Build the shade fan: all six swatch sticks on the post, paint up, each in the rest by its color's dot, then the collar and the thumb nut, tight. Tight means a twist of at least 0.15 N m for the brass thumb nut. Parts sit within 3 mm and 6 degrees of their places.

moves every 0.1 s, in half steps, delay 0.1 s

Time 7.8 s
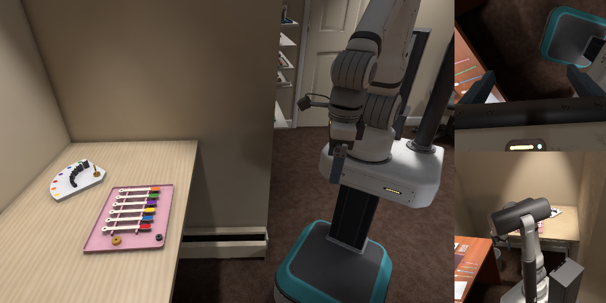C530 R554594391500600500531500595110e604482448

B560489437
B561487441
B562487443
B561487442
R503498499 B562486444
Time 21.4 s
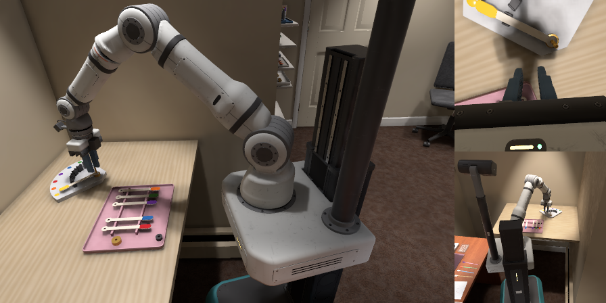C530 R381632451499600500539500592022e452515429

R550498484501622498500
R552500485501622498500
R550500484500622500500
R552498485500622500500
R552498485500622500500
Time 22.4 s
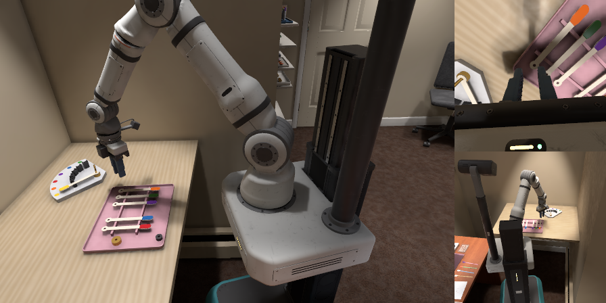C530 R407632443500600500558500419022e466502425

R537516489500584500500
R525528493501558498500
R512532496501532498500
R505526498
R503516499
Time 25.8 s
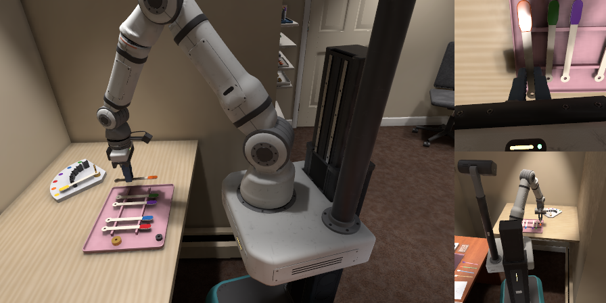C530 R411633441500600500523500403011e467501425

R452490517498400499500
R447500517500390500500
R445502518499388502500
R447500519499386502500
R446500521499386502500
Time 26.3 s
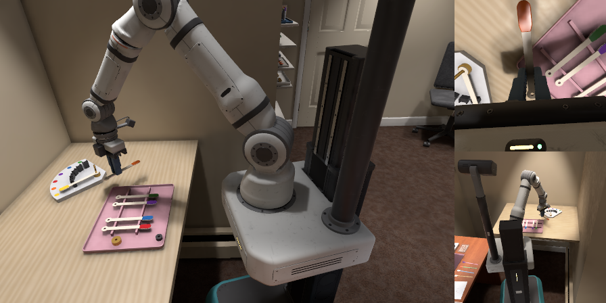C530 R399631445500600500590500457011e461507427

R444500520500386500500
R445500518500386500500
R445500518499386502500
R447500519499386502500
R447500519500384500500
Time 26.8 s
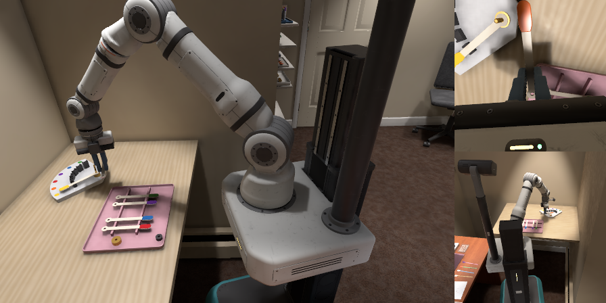C530 R385631450500600500586500552011e453514429

R445500518502384501500
R445500518499386502500
R447500519499386502500
R449500520500390500500
R452500517500396500500
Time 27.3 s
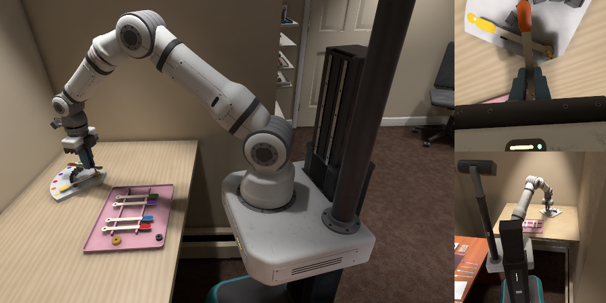C530 R371631455500600500503500600011e446524432

R460500514500416500500
R469502511499438502500
R482510506499462502500
R492514503499482502500
R500514500
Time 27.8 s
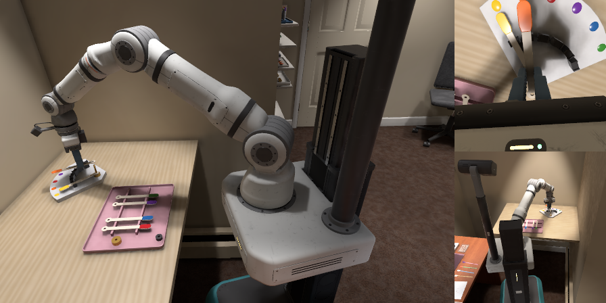C530 R363632458500600500448500585011e442530433

R500506500
R500502500
hold
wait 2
R502500501500498500500
R502504501
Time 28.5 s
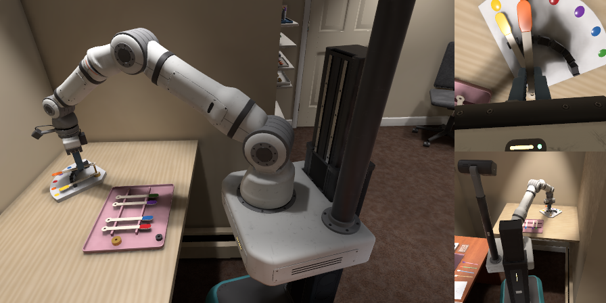C530 R363634458500600500448500585011e442531434

R502508501
R502510501
R502510501
R500510500
R500512500
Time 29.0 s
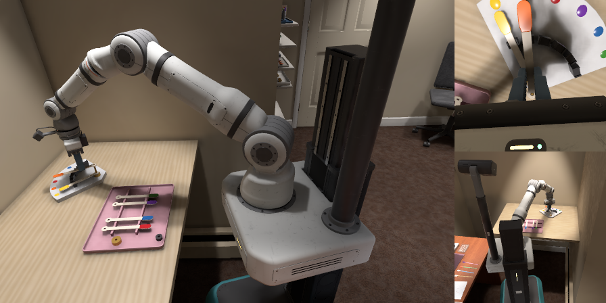C530 R364636458500600500447500585011e441532434

R500512500
R500510500
R500510500
R500510500
R501512498
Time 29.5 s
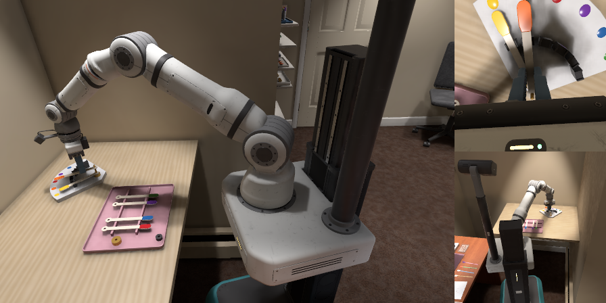C530 R364639458500600500447500585011e440533434

R500510500
R500510500
R500510500
R500510500
R500510500
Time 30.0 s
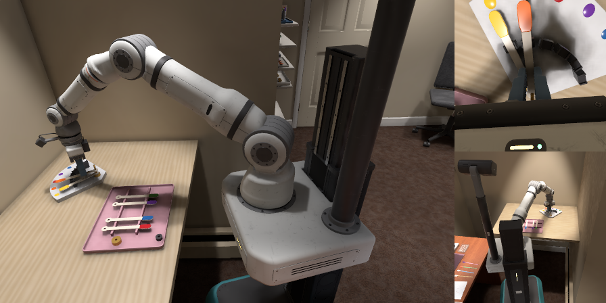C530 R364642458500600500447500585011e439535434

R500510500
R502508501
hold
hold
R500502500
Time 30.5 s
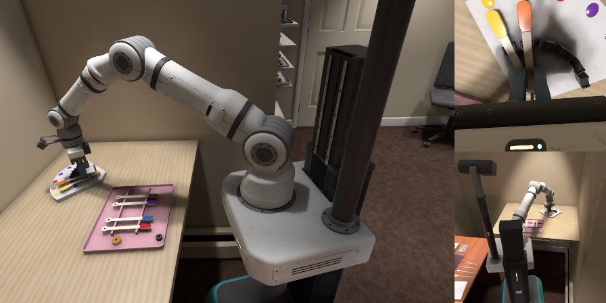C530 R364643458500600500447500585011e439535435

R500502500501500498500
hold
hold
R500502500500500500510
R500502500500500500508
hold
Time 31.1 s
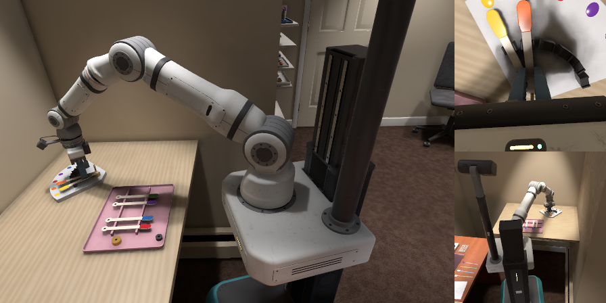C530 R364643458500600500447500585012e439536435

hold
R501496498
R500486500
R501470498500500500505
R504452495500494500500
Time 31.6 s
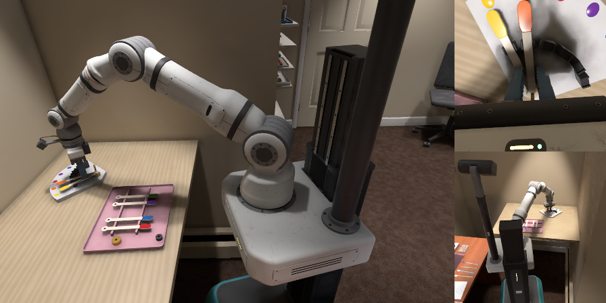C530 R364642458500600500447500585019e440534434

R512442487500486500500
R526452469500466500500
R542472450500444500500
R560490427500416500500
R574496414500398500500
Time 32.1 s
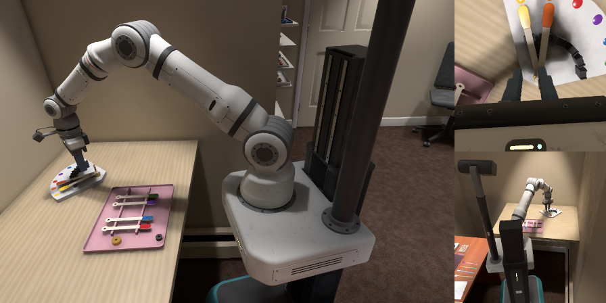C530 R370632451500600500425500566024e446522428

R584498402500388500500
R586498401500386500500
R586498401498384499500
R586500401498384499500
R586500401498384499500
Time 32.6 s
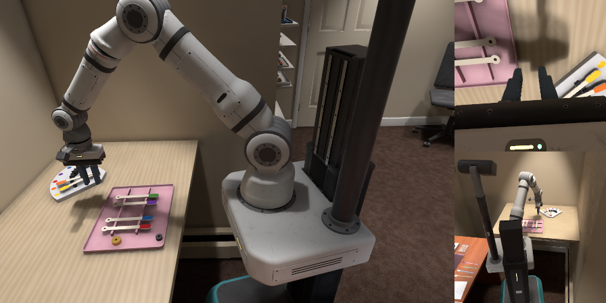C530 R391632426500600500403500474024e458507416

R584500401500384500500
R583498404500386500500
R578500411498394499500
R565512427499414497500
R546524446499436497500
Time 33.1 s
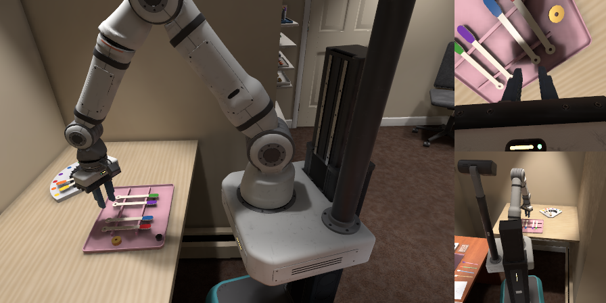C530 R412632403499600500466500406024e468499404

R526530468498462499500
R512528486498482499500
R504518495500494500500
R501510498
hold
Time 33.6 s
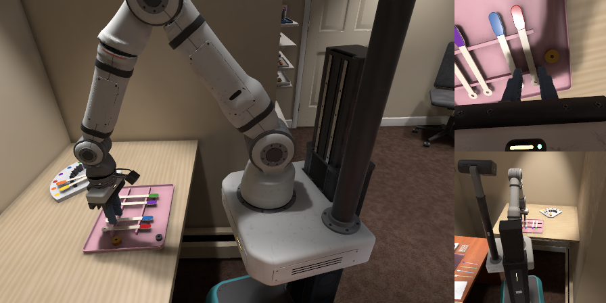C530 R417638397500600500491500400024e465500402

hold
hold
hold
R500512500
R500526500
R500536500
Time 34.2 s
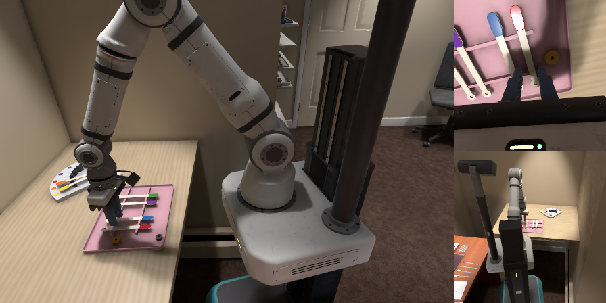C530 R417641397500600500490500400024e463502401

R502534501
R502526501
R502518501
R500510500
hold
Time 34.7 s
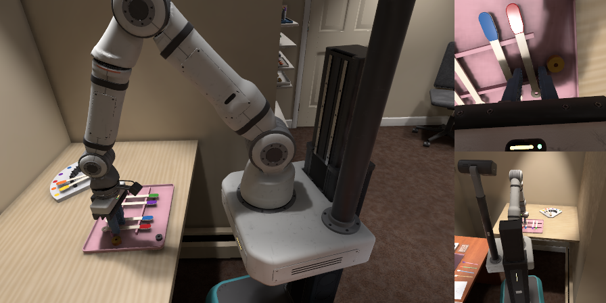C530 R417647397500600500490500400024e459505401

hold
R500500500
hold
hold
R500500500500500500476
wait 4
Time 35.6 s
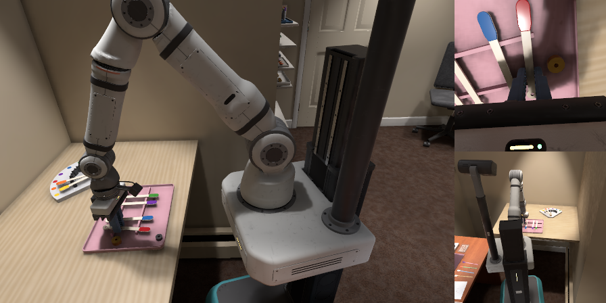C530 R417647397500600500490500400011e459506401

hold
R500492500
R500480500
R499460502500502500500
R495436507500508500500
R486430518500524500500
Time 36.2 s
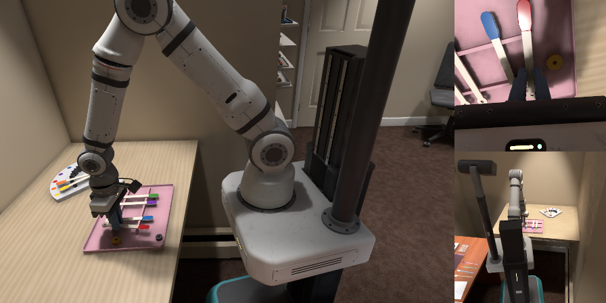C530 R417642397500600500489500401011e464501402

R470440535500544500500
R454464554500568500500
R438484572500590500500
R429496583500604500500
R424500590500610500500
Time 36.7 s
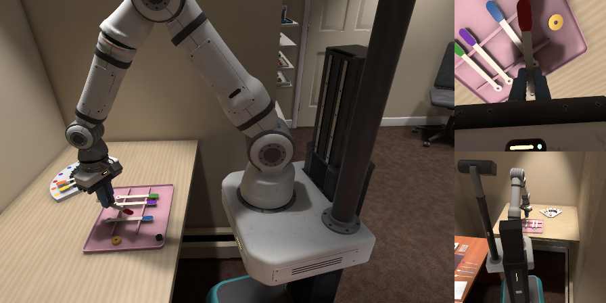C530 R406631409500600500439500420011e464501410

R423500592503612499500
R426500591503614499500
R424500590502614501500
R424500590502614501500
R424500590502614501500
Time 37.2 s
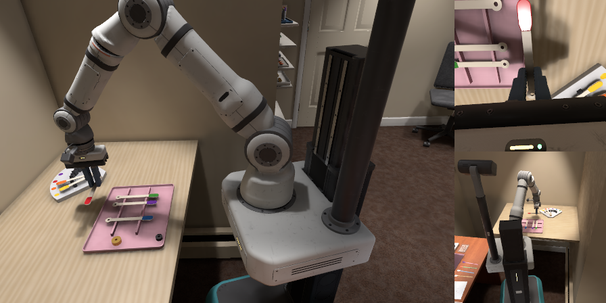C530 R387631432500600500400500506011e454511421

R424500590502614501500
R427500589502610501500
R428500585500606500500
R437502574500594500500
R450502557502574501500
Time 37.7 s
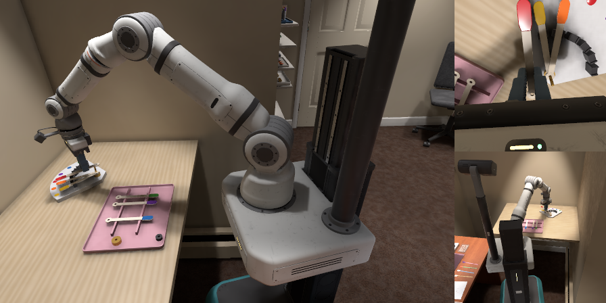C530 R368631454501600500448501585011e444527432

R470506537502548501500
R483512519502526501500
R494514508
R499510502
R500504500499500502500
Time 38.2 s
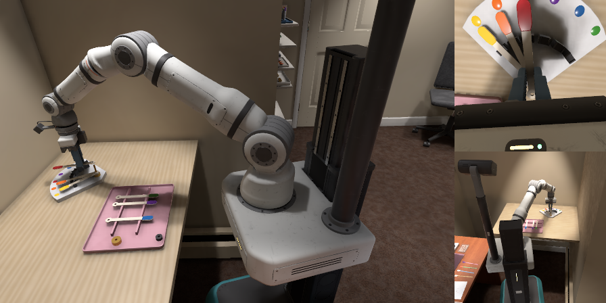C530 R362633461501600500476500597011e441533435

hold
hold
hold
R503500499
R503504499
R503508499
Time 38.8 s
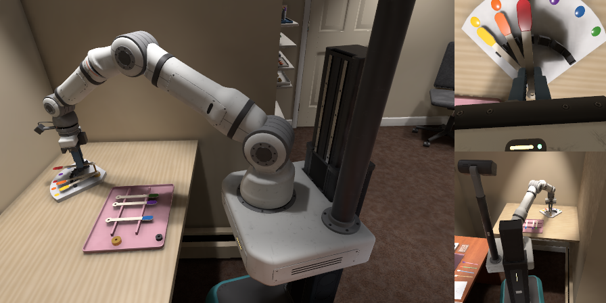C530 R362634461500600500476500597011e441533435

R502512501
R502512501
R502512501
R500512500
R500510500
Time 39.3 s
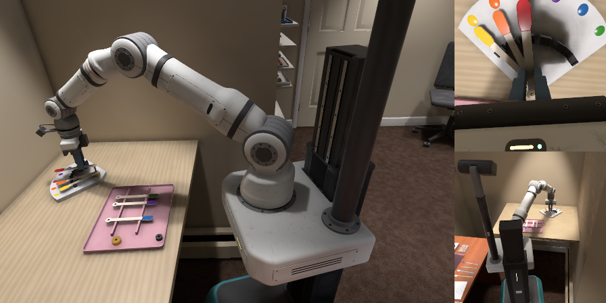C530 R363637461500600500476500597011e440534435

R500510500
R500510500
R500510500
R500510500
R500512500
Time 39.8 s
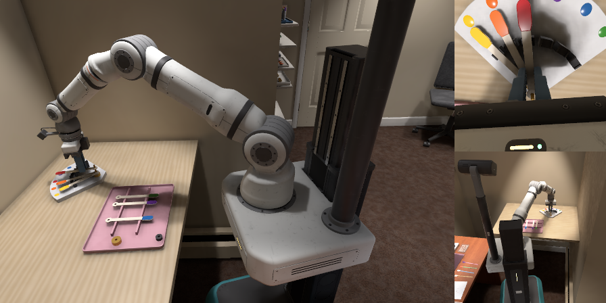C530 R363639461500600500476500597011e440535436

R500512500
R500512500
R500510500
R500508500
hold
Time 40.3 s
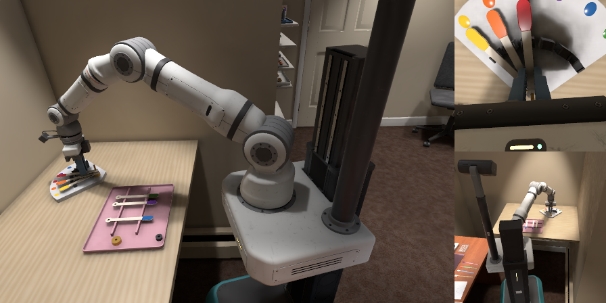C530 R363642461500600500476500597011e439537436

hold
hold
R500500500500500500510
R500500500500500500508
hold
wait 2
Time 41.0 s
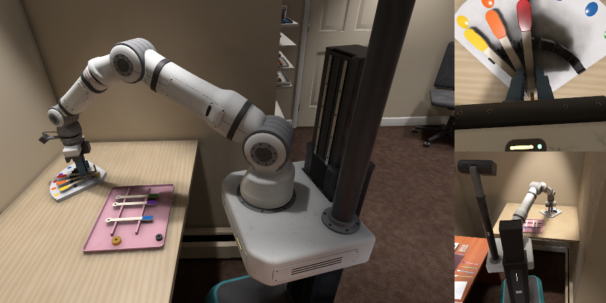C530 R363643461500600500476500597019e439537436

hold
R500492500
R500480500
R503462499500502500503
R506446496500508500500
R513448488500524500500
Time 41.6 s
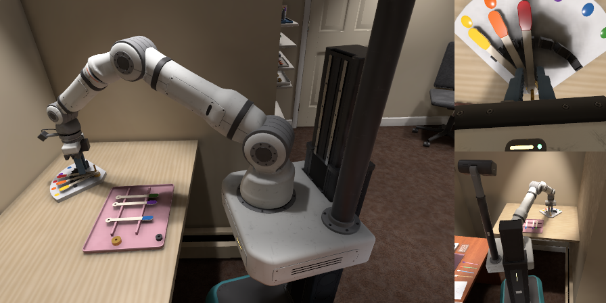C530 R363638461500600500477500597019e441533435

R525466480500546500500
R540486471500572500500
R552496463501594498500
R559498457501608498500
R562500454500614500500
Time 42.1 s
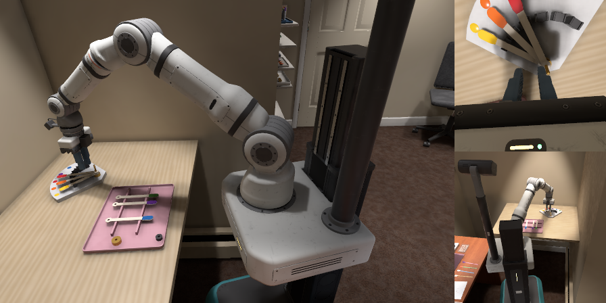C530 R372632454500600500532500595022e447522431

R565500453500618500500
R565498453500618500500
R565498453500618500500
R564500455500618500500
R564500455498618499500
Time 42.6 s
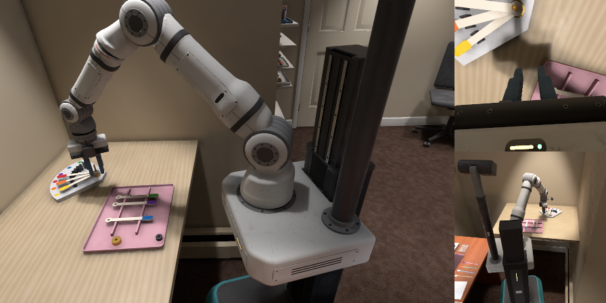C530 R388632443499600501597500522022e456510424

R562500454498616499500
R563498452500616500500
R565498453501618498500
R564498455501616498500
R561500456500612500500
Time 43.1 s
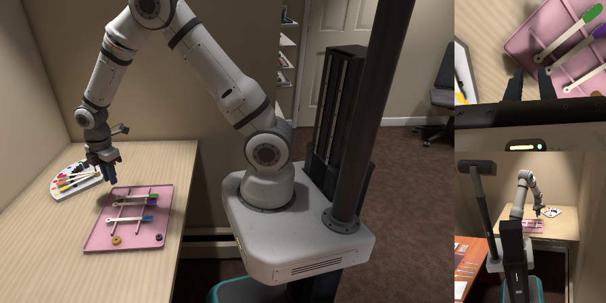C530 R404632431500600500570500429022e464502419

R553506461500598500500
R543518470500578500500
R528528479498554499500
R515532489498530499500
R506524496
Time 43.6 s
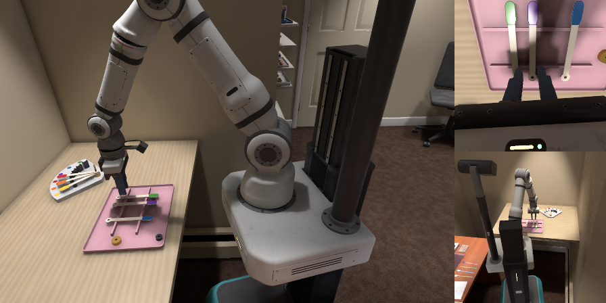C530 R415636423500600500509500400022e466500416

R501516498
hold
R500500500
hold
hold
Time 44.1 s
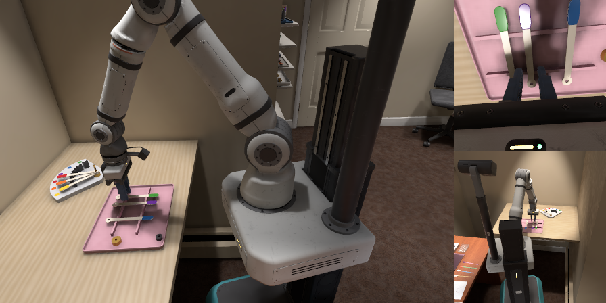C530 R415638423500600500507500400022e465501416

hold
R500514500
R499526502
R499534502
R500532500
R501526498
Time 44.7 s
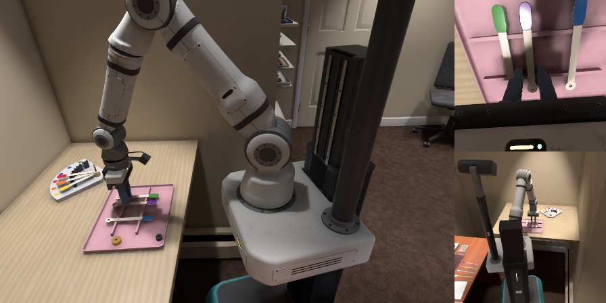C530 R415644423500600499507499400022e460505417

R500518500
R500510500
hold
R500502500
hold
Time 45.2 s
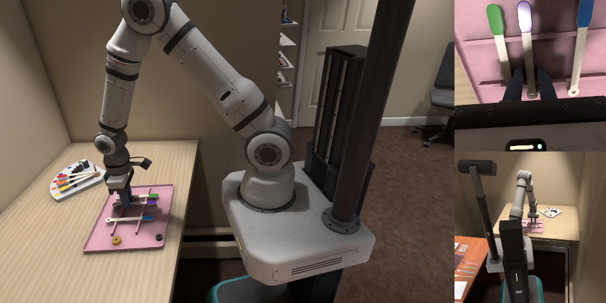C530 R415647423500600499507500400022e459506417

hold
hold
R500500500500500500478
hold
hold
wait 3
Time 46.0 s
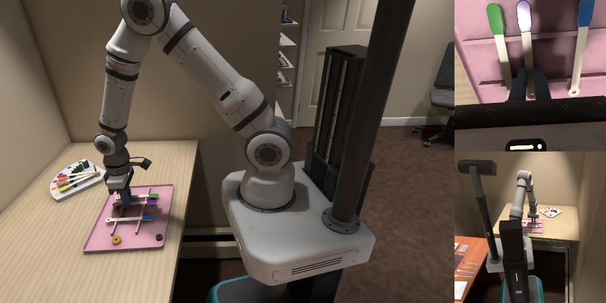C530 R415647423500600499507499400011e458506417

R500492500
R500478500
R499456502500496500500
R496432505500490500500
R484428513500474500500
R469442524500450500500
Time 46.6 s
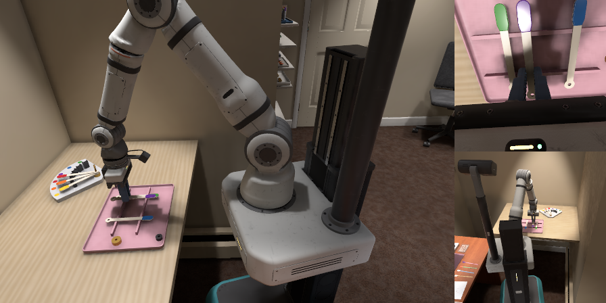C530 R414637424500600500512500401011e466500416

R452468537500424500500
R437486548500402500500
R430496553500388500500
R427500556500382500500
R427502556500380500500
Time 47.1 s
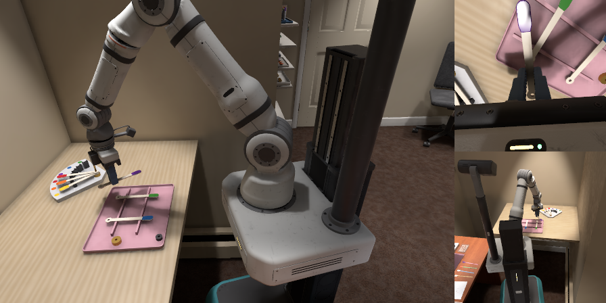C530 R400631434500600500577500437011e461505422

R429500557499380502500
R429500557499380502500
R429500557499382502500
R427500556500380500500
R427500556500380500500
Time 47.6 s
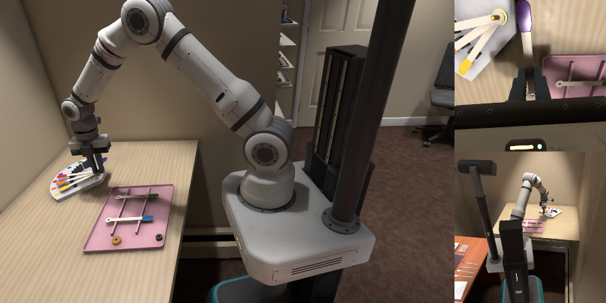C530 R382631448500600500594500534011e451516429

R430500555499382502500
R430500553499386502500
R440500547499398502500
R452502538499418502500
R468506526501446503500
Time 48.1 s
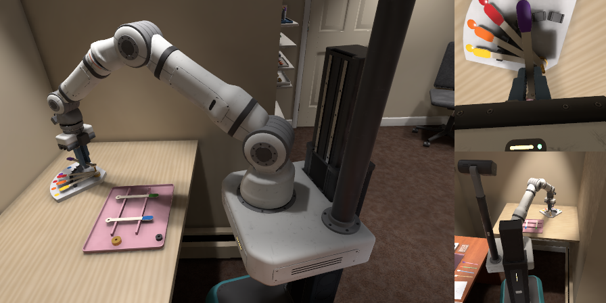C530 R365631461501600499526500597011e442530436

R484514513502472501500
R494516504502488501500
R498512499500496500500
hold
hold
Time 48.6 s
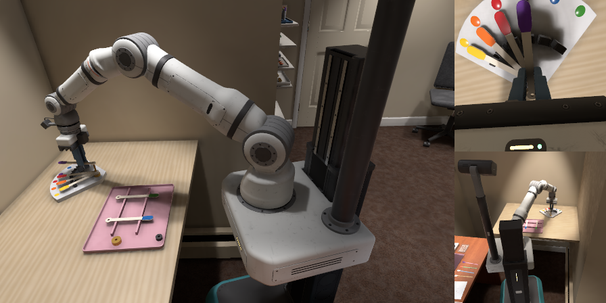C530 R362634464500600500507500600011e441534437

hold
R502500501
R502504501
R501508503
R502512501
R500512500
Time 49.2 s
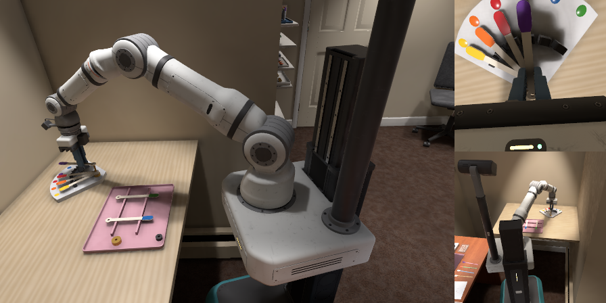C530 R362635464500600500507500600011e440535437

R500512500
R500512500
R500512500
R500512500
R500512500
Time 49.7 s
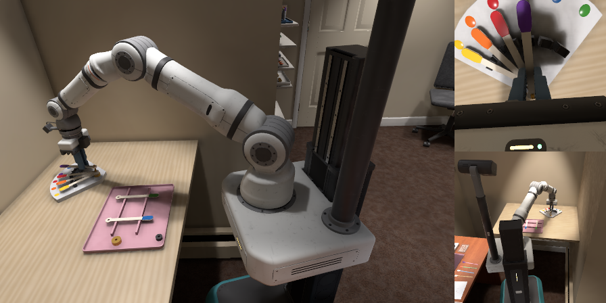C530 R362638464500600500507500600011e440536437

R500512500
R500510500
R500510500
R500510500
R500510500
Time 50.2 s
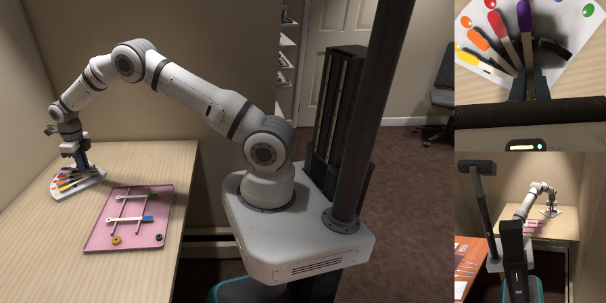C530 R362641464500600500507500600011e439538437

hold
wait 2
R500500500500500500510
R500500500500500500508
hold
hold
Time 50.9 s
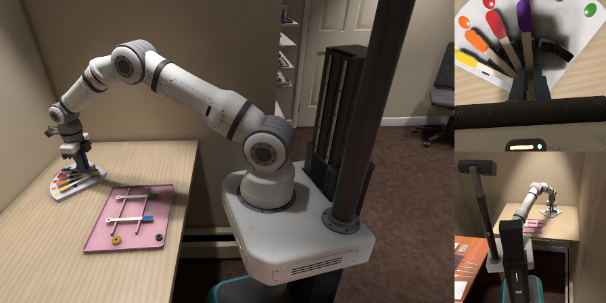C530 R362642464500600500507500600015e439538437

hold
hold
R502492501
R502480501
R503462497500502500504
R505450493500508500500
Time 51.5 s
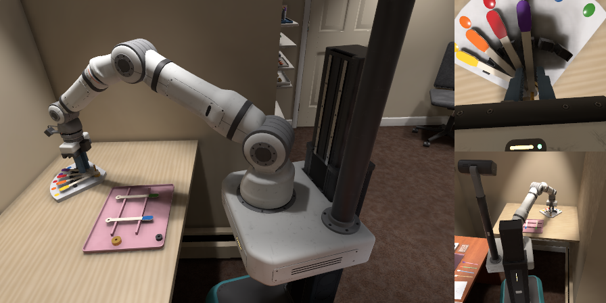C530 R362640464500600500507500600019e440536437

R514452482500524500500
R528470468500546500500
R547488450500570500500
R562496435500592500500
R571498423500608500500
